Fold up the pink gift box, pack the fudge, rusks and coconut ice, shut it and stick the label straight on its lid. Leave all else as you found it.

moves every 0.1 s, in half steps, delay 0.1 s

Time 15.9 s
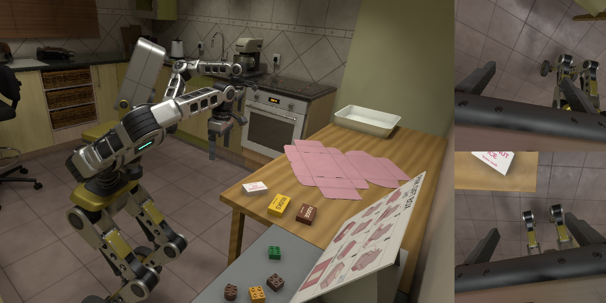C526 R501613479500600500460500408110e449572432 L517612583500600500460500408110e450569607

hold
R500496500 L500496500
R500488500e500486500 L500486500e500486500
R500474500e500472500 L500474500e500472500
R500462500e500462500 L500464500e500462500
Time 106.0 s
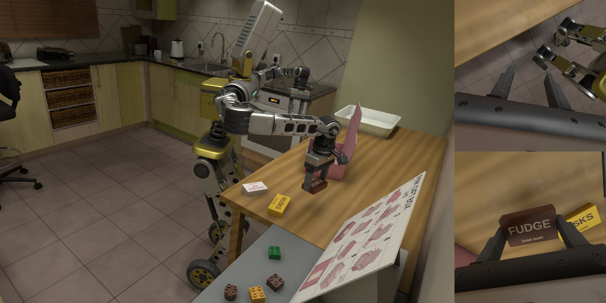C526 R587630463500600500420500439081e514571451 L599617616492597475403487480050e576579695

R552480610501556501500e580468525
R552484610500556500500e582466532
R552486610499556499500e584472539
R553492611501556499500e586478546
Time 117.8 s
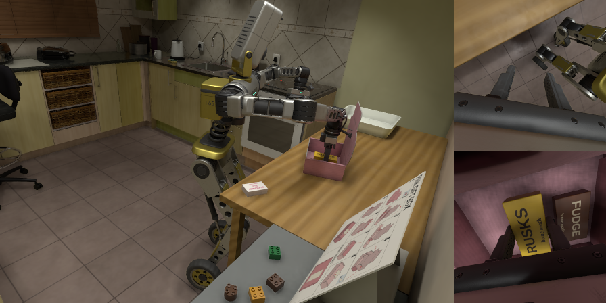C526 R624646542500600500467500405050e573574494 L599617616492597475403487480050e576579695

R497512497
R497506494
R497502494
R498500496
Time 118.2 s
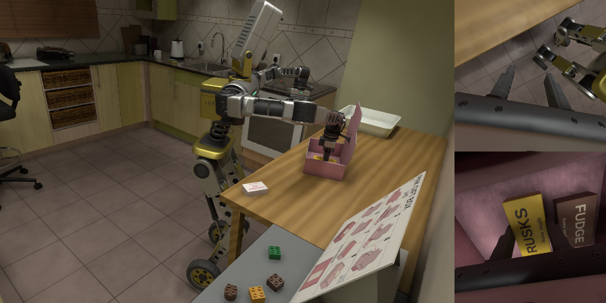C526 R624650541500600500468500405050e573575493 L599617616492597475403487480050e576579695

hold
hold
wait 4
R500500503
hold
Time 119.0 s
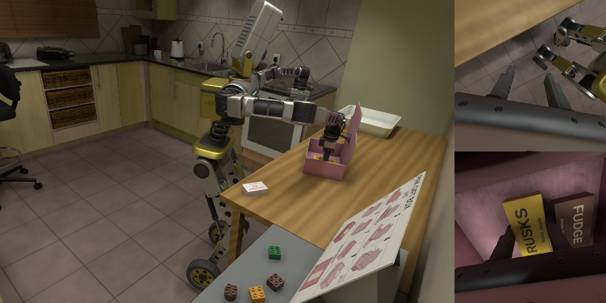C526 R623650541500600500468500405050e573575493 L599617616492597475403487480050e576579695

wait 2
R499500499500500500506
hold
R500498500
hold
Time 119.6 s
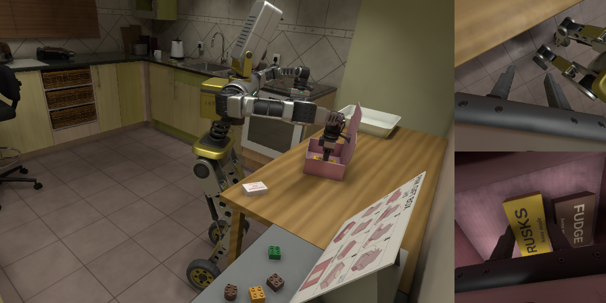C526 R623650541500600500468500405050e573575493 L599617616492597475403487480050e576579695

hold
hold
hold
hold
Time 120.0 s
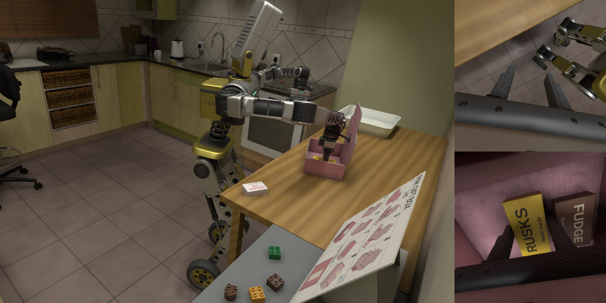C526 R623649541500600500467500405056e573575493 L599617616492597475403487480050e576579695

hold
R500496500
R500482500
R500460500
R499432499
R497402497e487444494
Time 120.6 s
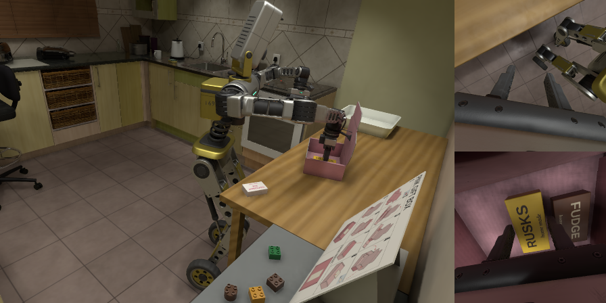C526 R623645541500600500467500405056e573573492 L599617616492597475403487480050e576579695

R475404483500494500503e473442473
R440434459503484500500
R412468439504478501505
R401490431504476501500
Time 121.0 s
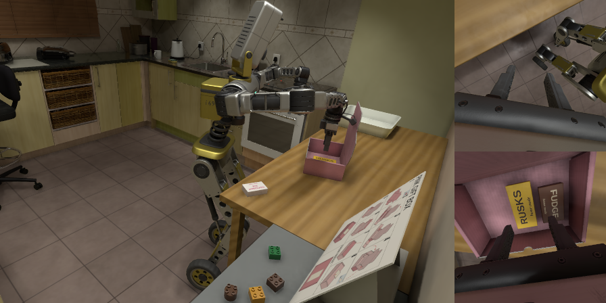C526 R617627537500600501473501404059e567563485 L599617617492597475403487480050e576579695

R399500429504476501503
R399502429506476503500
R396502430506476503500e396512424
R396502430504476501500e385510433
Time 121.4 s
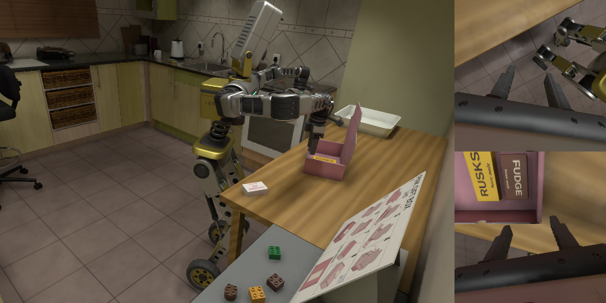C526 R596625522500600505490505401064e548564465 L599617616492597475403487480050e576579695

R396502430504476501505
R396502430504476501500
R398506428504478501500
R399514429504478501500
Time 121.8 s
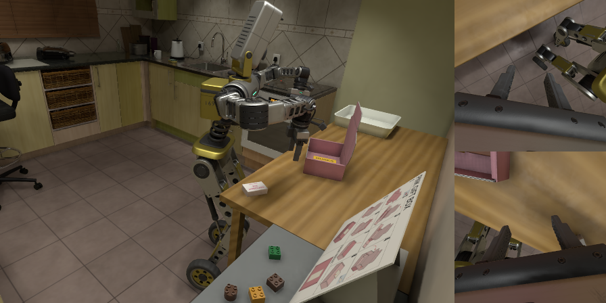C526 R573625506499600508508508401069e521569452 L599617616492597475403487480050e576579695

R399520429503476503505
R398524431503476503500
R398526431504478501500
R399528429504480501500
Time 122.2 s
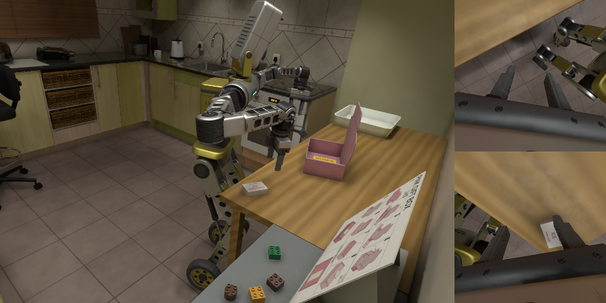C526 R549630490497599512527512405074e481583454 L599617616492597475403487480050e576579695

R421522447503484503500e399544548
R462512473
R491504492
hold
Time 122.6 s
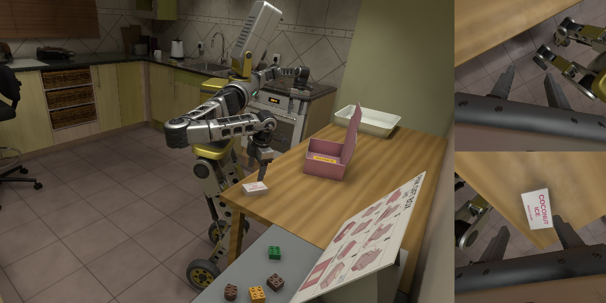C526 R536633481496599514535514408074e468589460 L599617616492597475403487480050e576580695

hold
R505512494
R512526490500500500497
R508532494
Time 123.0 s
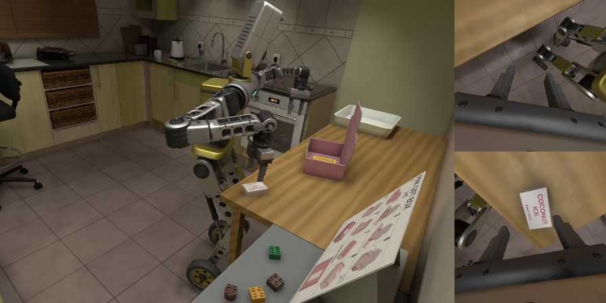C526 R536634480495599513535514407074e468589460 L599617617492597475403487480050e576580695

R503532497
R500538500500500500497
R500540500
R500536500499500499497
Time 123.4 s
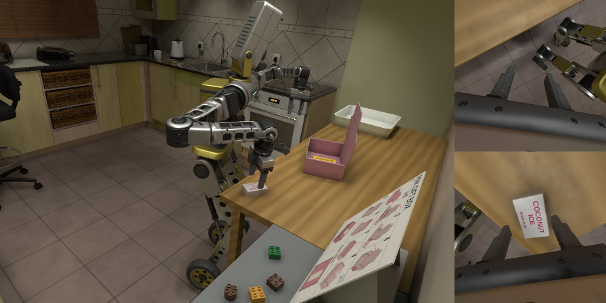C526 R537642479495599513535514408068e469588460 L599617616492597475403487480050e576580695

R500528500
R500518500500500500497
R500512500
R500508500500500500497
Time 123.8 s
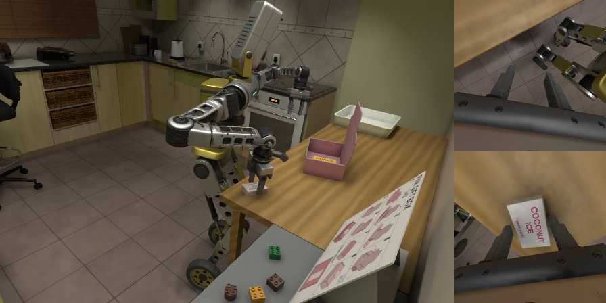C526 R537648479495599513535514408062e469587459 L599617616492597475403487480050e576580695

R500506500
R500502500500500500497
hold
R500500500500500500497
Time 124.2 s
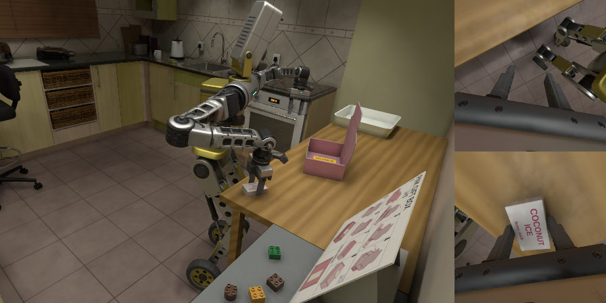C526 R537649479495599513535514408056e469587459 L599617616492597475403487480050e576580695

hold
R500500500500500500497
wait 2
R501452501500502500500e497510503
R509408505499508499500e506512500
R531406526497514500500
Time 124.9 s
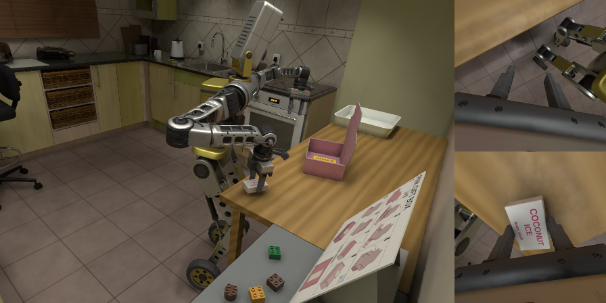C526 R538642479495599513534514407054e469588460 L599617616492597475403487480050e576580695

R553428546496516502500
R574452562496518502500
R582470570497520500500
R584478574497520500500
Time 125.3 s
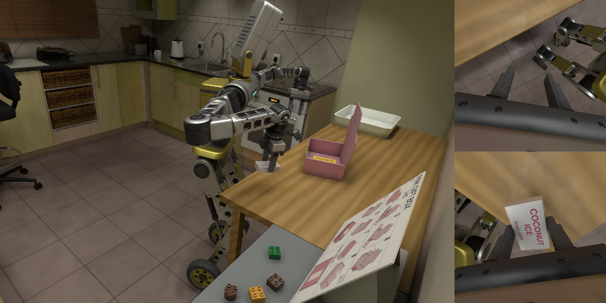C526 R550628490496599510522511403054e484582453 L599617616492597475403487480050e576579695

R585482573496520499500
R587488574496520499500e636450508
R588494573497520497500e631452525
R588498573497520497500e625458538
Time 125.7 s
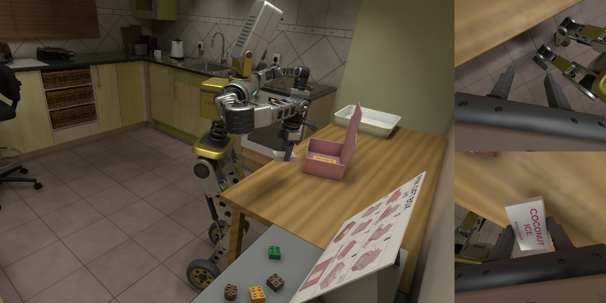C526 R571625508498600507505507400054e522568453 L599617616493597476403487480050e576579695

R590498574499520499500
R588500575497520500500
R587500574496520499500
R588500573497520497500
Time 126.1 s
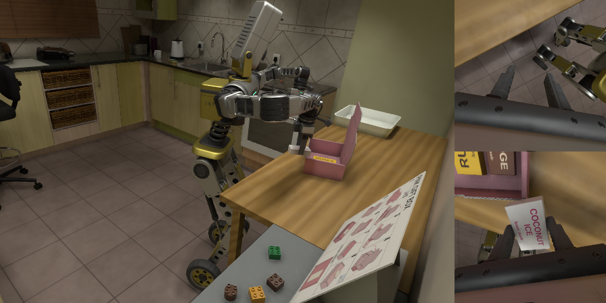C526 R587625522498600504492504400054e541563461 L599617616492597476403487480050e576580695

R591500572497520497500
R591500572496520499500e580492584
R590500574496520499500e572494590
R588500573497520497500e565502595
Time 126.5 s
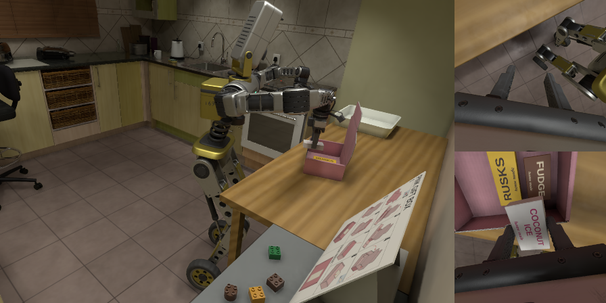C526 R607625538499600501477501403054e561561478 L599617616493597476403487480050e576579695

R590502571499516499500e557510598
R587508568499510499500e550520600
R576514562e538526592
R548510536e519518556
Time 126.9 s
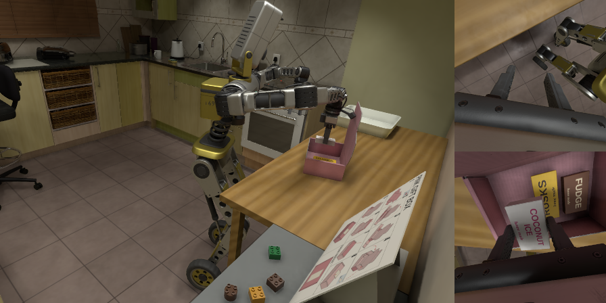C526 R625626554499600500467499405054e574563500 L599617617492597476403487480050e576579695

R519504509e505504518
hold
hold
hold
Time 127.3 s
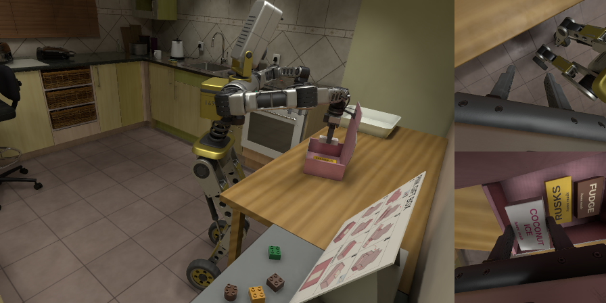C526 R629627557500600500468500405054e577565508 L599617616492597475403487480050e576579695

hold
R501500499
R503500497
R501500499
hold
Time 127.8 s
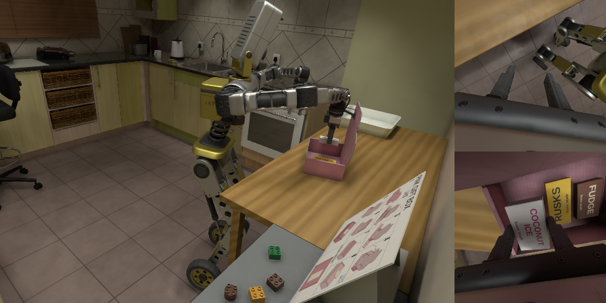C526 R629627557500600500468500405054e577565508 L599617616492597475403487480050e576579695

hold
R500536500
R500572500
R500582500
R500570500
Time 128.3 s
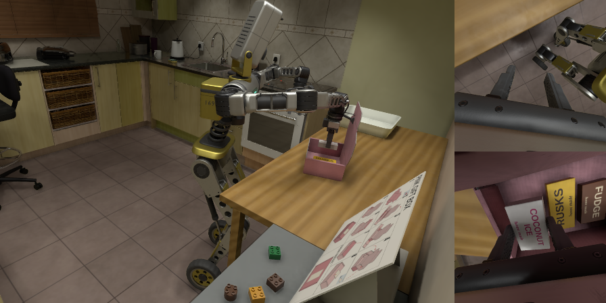C526 R629637557500600500468500405054e578572508 L599617616492597475403487480050e576579695

R500552500e503520506
R500536500e502512504
R500520500
R500512500
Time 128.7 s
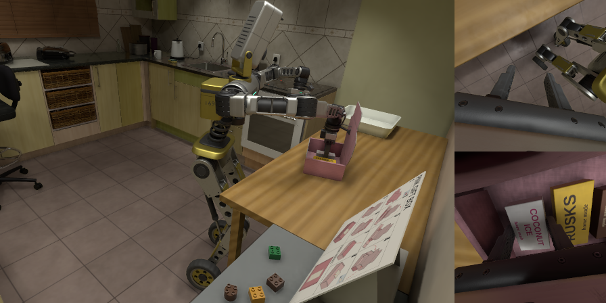C526 R629648557500600500468500405054e579576508 L599617617492597475403487480050e576579695

R500508500
hold
R500504500500500500497
R500500500
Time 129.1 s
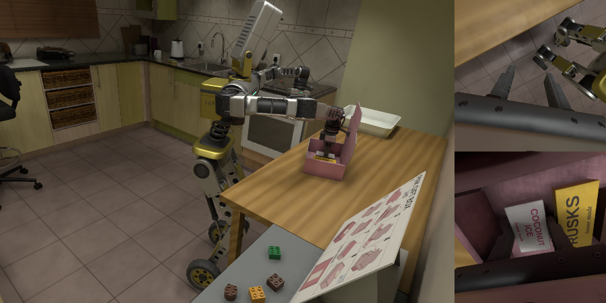C526 R629649557500600500468500405053e579577508 L599617616492597475403487480050e576579695

hold
hold
R500500500500500500497
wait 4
R499500501
hold
hold
hold
R500500500500500500506 L537488477490510499500
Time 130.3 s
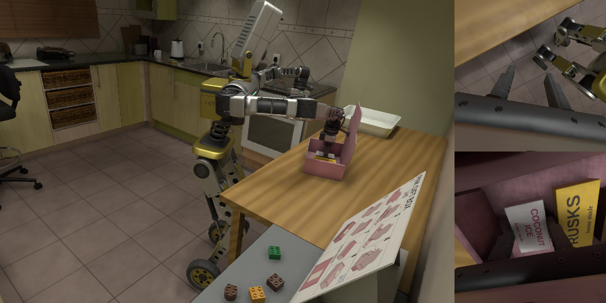C526 R629649557500600500467500405053e578577508 L599617616492597475403487480050e576579695

L573474456479522497500
R501498499 L590470446476526497500e552496464
R500490500 L587470447476524497500e552496461
R500470500 L587470447474524495500e552498455
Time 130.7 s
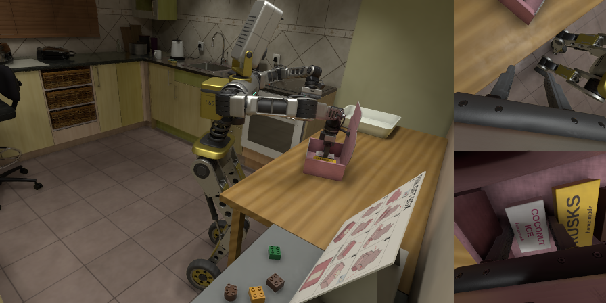C526 R629649557500600500468500405059e578576508 L614612607489592463401487497050e584579690

R500448500 L588472448474526495500e553502448
R500418500 L588470448477526495500e554500441
R498396496 L587470447477524495500
R497394473 L587470447474524495500
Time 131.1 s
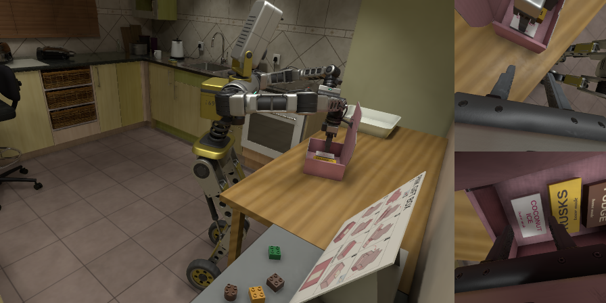C526 R629635557500600500467500405059e578571507 L633605596482585450402490518050e596579678

R495410446500496500500 L587474447476524497500
R493438431504484493500e469466433 L584480441479520497500
R491462427508468485500e458478416 L575494436484516496500
R491474430510456480500 L545526433
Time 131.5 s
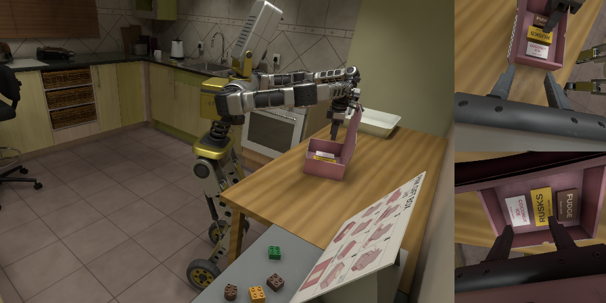C526 R628617545504600502476503403059e573561498 L651600584474575439407497535050e607579659

R493478437513448477497 L516554436499502499500
R493478442513446474500 L501544460
R493480442513446474500
R493480442513446474500
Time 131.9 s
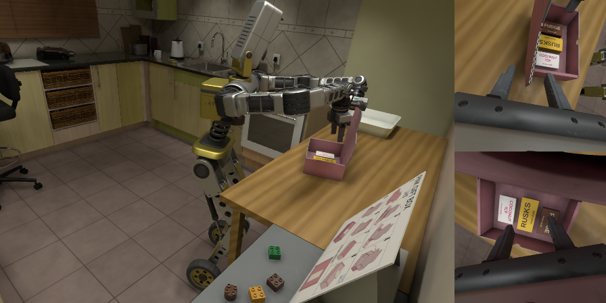C526 R626612531519597516516514402056e562562478 L655608573473574439408498538050e611582646

R495478441513446474496e444528440
R495478441513446474500e444526449
R493478442513446474500e450530457 Le500494506
R493480442513444474500e457532467
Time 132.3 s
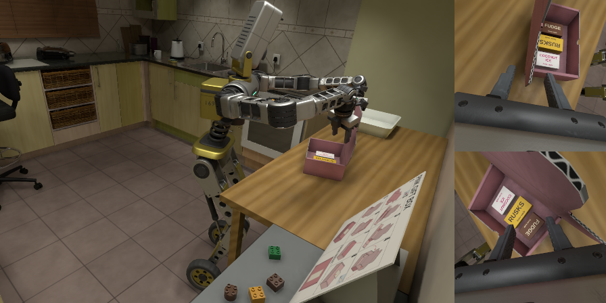C526 R625607518527589536556515419052e549568465 L655608573474574439407498538050e611582647

R495480441513444474500
R495480441513444474500
R495478441513448474497 L500500500
R497478429510458480500
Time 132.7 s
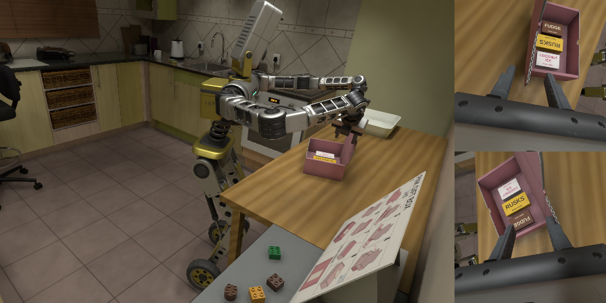C526 R623603506525579556586508450052e541575459 L655608573474574439407498538050e611582647

R505484429506470484500
R526520475502484491500
R542556525e538516521
R531548531
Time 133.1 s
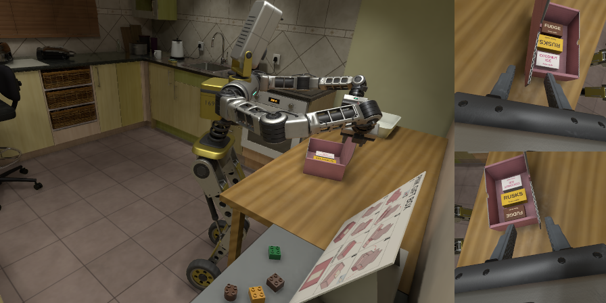C526 R626604496521574564594502467049e543578460 L655608573474574439407498538050e611582647

R510516512
hold
R500500500500500500500
hold
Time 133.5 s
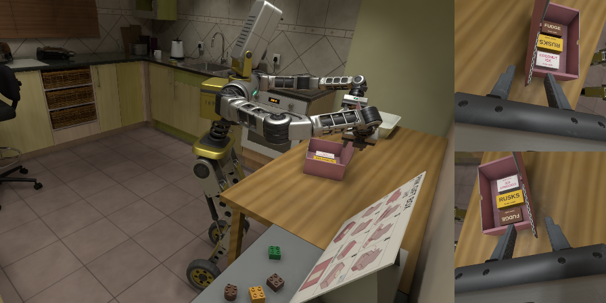C526 R629608499521574564594502467049e547580462 L655608573474574439407498538050e611582647

hold
R503510508500496500466 L495510490500500500465
R508520515500492500460 L493520480500498500460
R508516512500494500465 L497516486500498500461
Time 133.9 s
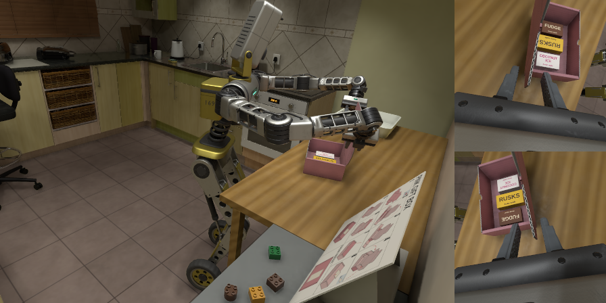C526 R630610500520574564595502469019e547580462 L654610571474574439407498538023e611582647

L498506496
hold
hold
hold
R500502503501504501500 L500504497500496500500
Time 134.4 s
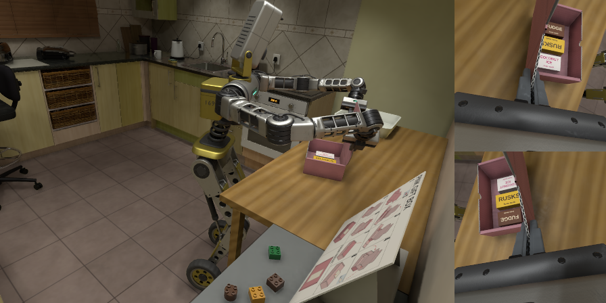C526 R630610501519574564596501470002e549581463 L654611571474574438407498537002e611583647

R499502504499526501500 L499504499500474500500
R497502506500550500500 L494504500501448499500
R498502509499560499500e438490467 L490504499500436497500e471500582
R499504510497562497500e444482473 L491504498500434494500e469486572
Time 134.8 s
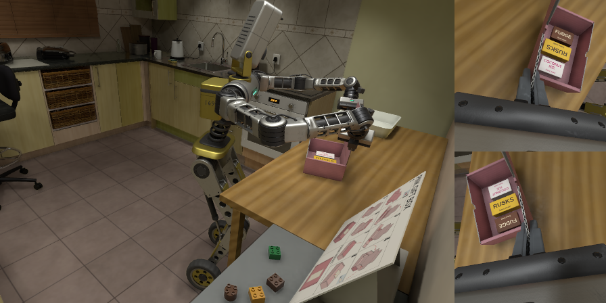C526 R629610502537575555582501443002e539580458 L653610571495575434400499506002e607584659

R499504513498562496500 L491504495500434494500
R501504514497562494500 L493506493498434493500
R502506515498562493500 L491506492497434492500
R501506517500562492500 L492506490497434492500
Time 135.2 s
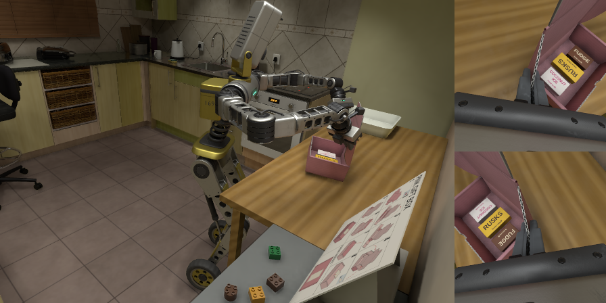C526 R629611504559573534553498415002e532578455 L650611570526573437407502464002e603581667

R504508517500562492500 L492508488494434492500
R506510517501562490500 L495510485494436492500
R508510518501562487500 L496512483492436490500
R509512517502560486500 L496512483491436489500
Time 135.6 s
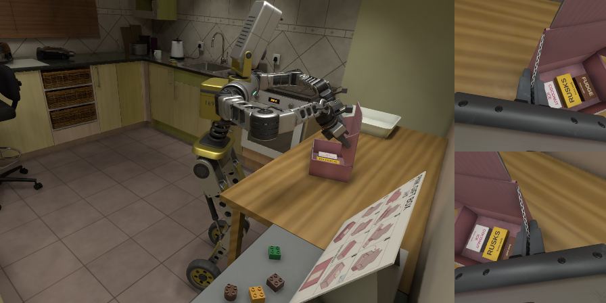C526 R629611508573568503508496400002e535575456 L648611567557568454435504424002e605579665

R512512516505560483500 L498512482488436489500
R511514515505556480500e571512544 L498514485485440487500
R498520511500536470500e544522529 L490520493485462475500
R485526508491512462500e510536507 L480528504486486462500e502522483
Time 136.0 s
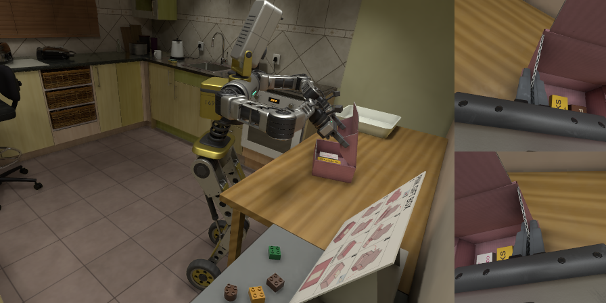C526 R630613512578557472466501406002e549577464 L646613564580557478475499403002e611582649

R476530505488502459500e499546499 L475532510488498459500e497538500
R478530504487500461500e500544503 L478532509490500461500
R482530502486496462500 L482532511493504461500
R486526501484492470500 L486528509496506466500
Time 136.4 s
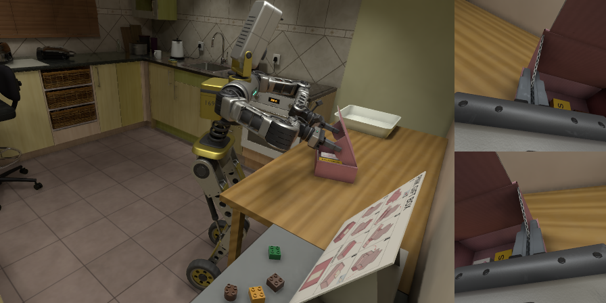C526 R624619513591526468466503406002e551587465 L641619566593526475475497403002e611590647

R490516499489494482500 L492518506499504480500
R496506499 L497508503
L499504501501500501500
hold
hold
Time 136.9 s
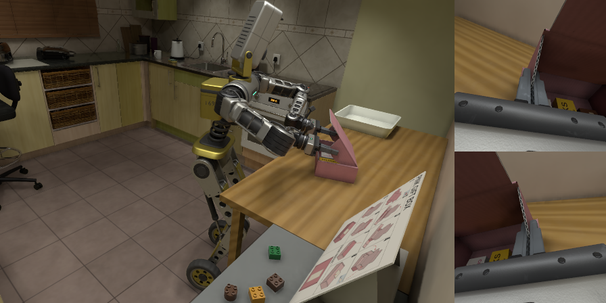C526 R623621513595513470470501405002e549592464 L639621566595513472471499404002e610595648

R500502500501502501522
hold
hold
hold
R499498501500496500512
